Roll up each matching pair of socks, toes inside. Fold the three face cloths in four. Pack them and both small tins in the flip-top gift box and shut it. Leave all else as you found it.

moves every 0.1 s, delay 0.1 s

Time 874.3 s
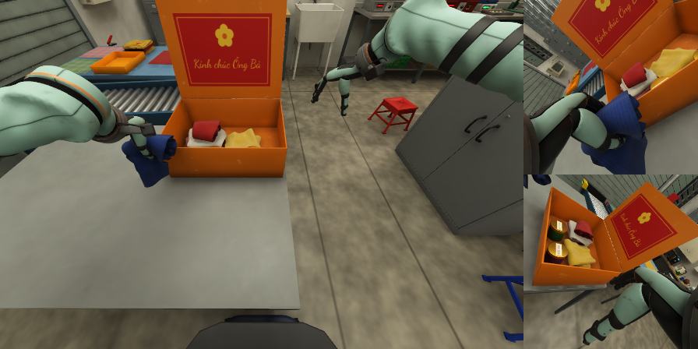C550 R545563362500600500433500574081t513492604i518586605m503587606e599527283 L433573329499600505525505403020t513479605i518446606m503445605e376537262 E500536

R493499498 B500491500
R492498498 B500491501
R493498498 B500492500
R495499499 B500494500
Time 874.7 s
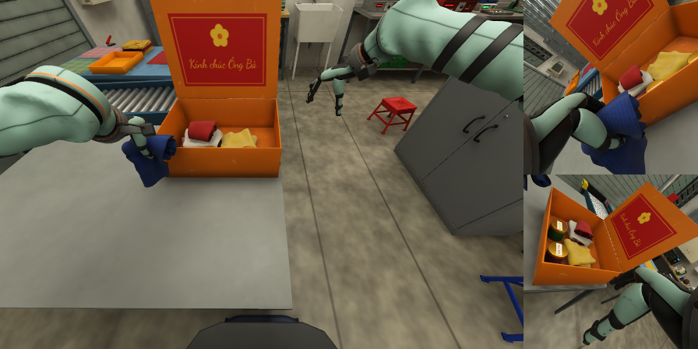C550 R541563362500600500433500574081t513492604i518586605m503587606e597527284 L433573329498600505525505403020t513479605i518446606m503445605e376537262 E500536

R497499499 B500497500
hold
hold
hold
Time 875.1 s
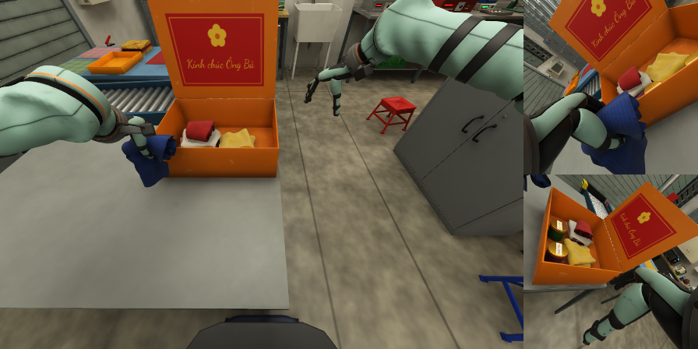C550 R540563362500600500433500575081t513492604i518586605m503587606e597527285 L433573329498600505525505403020t513479605i518446606m503445605e376537262 E500536

hold
hold
hold
hold
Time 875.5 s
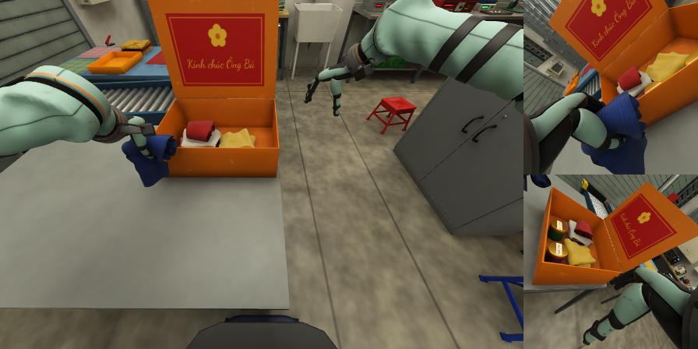C550 R540563362500600500433500575081t513492604i518586605m503587606e597527285 L433573329498600505525505403020t513479605i518446606m503445605e377537262 E500536

hold
hold
hold
hold
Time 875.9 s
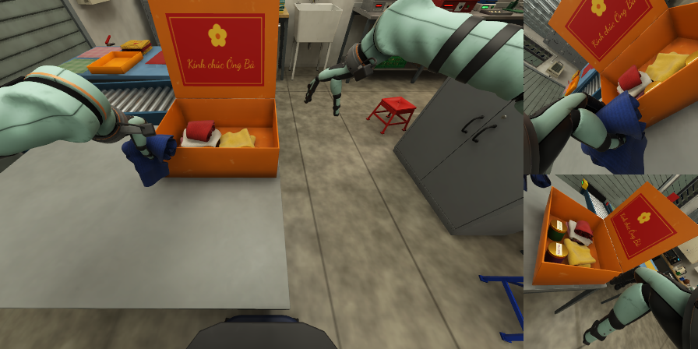C550 R540563362500600500433500575081t513492604i518586605m503587606e597527285 L433573329499600505525505403020t513479605i518446606m503445605e377537262 E500536

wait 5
L501497499
L502491499501501500500
L503485500501502500500
L504479501501502500500
L506476501502503501500
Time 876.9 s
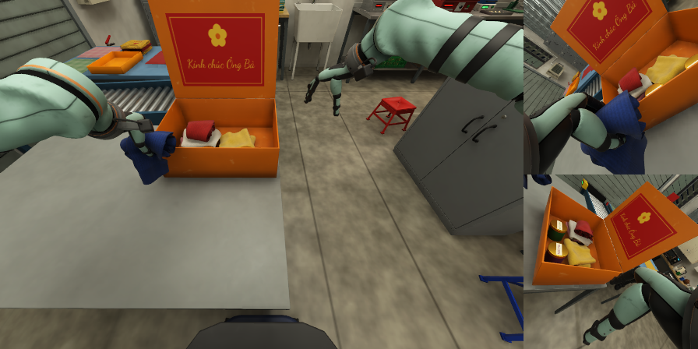C550 R540563362500600500433500575081t513492604i518586605m503587606e597527285 L433570329499600506524506403020t513479605i518446606m503445605e377536262 E500536

L507475501502503501500
L507477501502503500500
L507481502502503500500
L507486502502503500500
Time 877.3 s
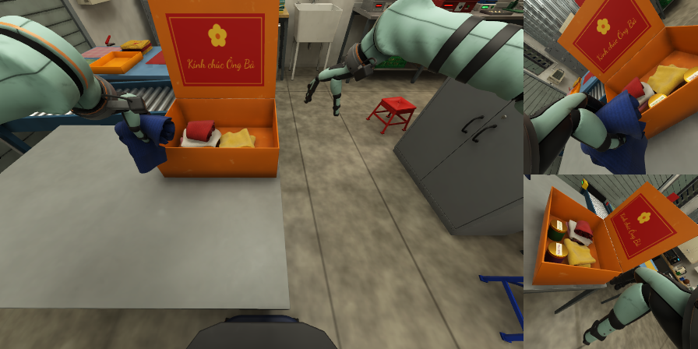C550 R540563362500600500433500575081t513492604i518586605m503587606e597527285 L436560330498600508519509402020t513479605i518446606m503445605e379533264 E500536

L510490504503503500500
L513494508503503501500
L515496512503503501500
L518496516503504500500
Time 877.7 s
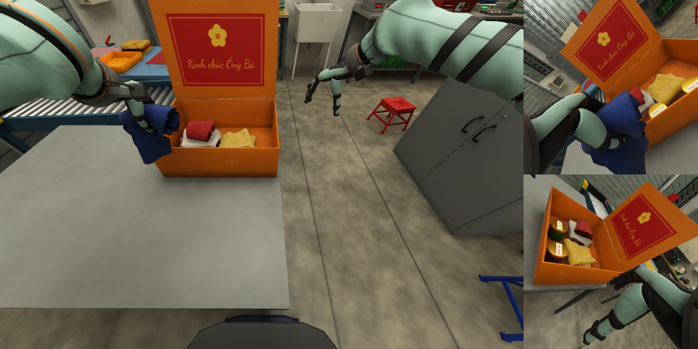C550 R540563362500600500433500575081t513492604i518586605m503587606e597527285 L440556333498599512515512402020t513479605i518446606m503445605e381533268 E500536

L520496520503504500500
L522496522504503500500
L523497525504503500500
L524497526504504500500
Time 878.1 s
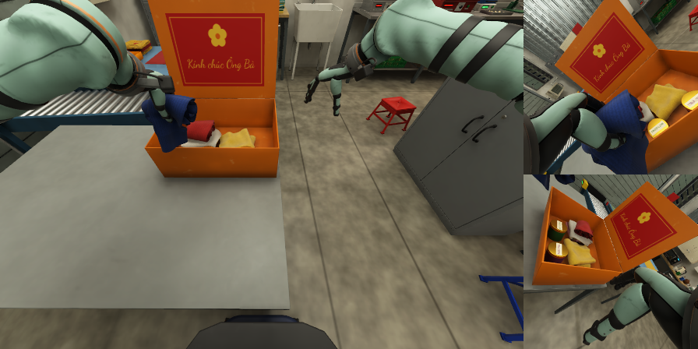C550 R540563362500600500433500575081t513492604i518586605m503587606e597527285 L449555342499599516510516402020t513479605i518446606m503446605e388535276 E500536

L524497527505504500500
L523497528505503500500
L521498528505503500500
L519498527505503500500
